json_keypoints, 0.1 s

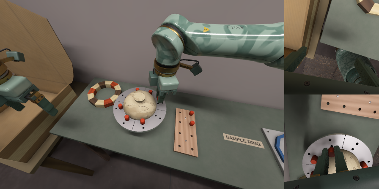R 508 -15 120, -1 1 -100, -96 -29 1, 14. L 379 370 149, 0 0 -100, 0 -100 0, 110. Base. Camera 248 12 430, 65 10 -76, 15 -99 0
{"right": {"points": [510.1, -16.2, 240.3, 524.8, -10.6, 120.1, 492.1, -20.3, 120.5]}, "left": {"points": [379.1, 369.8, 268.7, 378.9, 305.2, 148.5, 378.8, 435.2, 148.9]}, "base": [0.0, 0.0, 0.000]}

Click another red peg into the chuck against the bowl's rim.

{"right": {"points": [509.9, -15.4, 230.7, 518.0, -11.9, 110.6, 498.6, -17.7, 110.9]}, "left": {"points": [379.1, 370.0, 268.7, 378.9, 305.2, 148.6, 378.8, 435.2, 148.8]}, "base": [0.2, 0.1, 0.000]}
